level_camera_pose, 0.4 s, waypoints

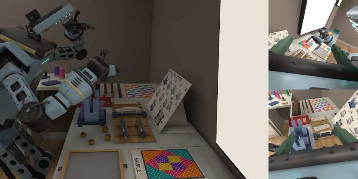R -129 260 1191, 7 37 93, 99 -17 0, 110. L -291 39 1458, 59 7 -80, -80 -2 -59, 110. Base. Camera 554, 1 26 96, 100 -2 0
R468565548507537593599483500110 L427510615559507420420498441110 B500500500

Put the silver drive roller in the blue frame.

R481590554511566574598478504110
